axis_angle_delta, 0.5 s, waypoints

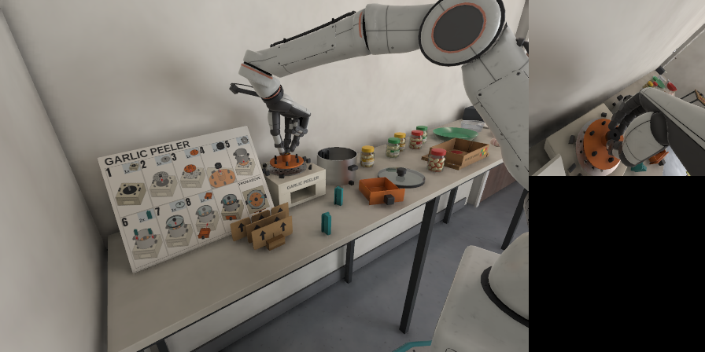R 711 -57 176, 1 0 -100, 6 -100 0, 19, tips 20 46 176, 34 86 178, 8 87 177, -14 60 80, -31 60 72. Base. Camera 172 574 463, 65 -63 -42, -72 -69 -8

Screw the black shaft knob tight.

position: 0.0 0.1 0.0; rotation: 0.01 0.04 -1.00 23.2; gripper: 0.4; thumb: 0.2 1.3 -0.3; index: -0.2 -0.7 -0.2; middle: 0.0 -0.5 -0.2; ring: 0.0 0.0 0.0; little: 0.1 0.0 0.0
base: 0.0 0.0 0.0
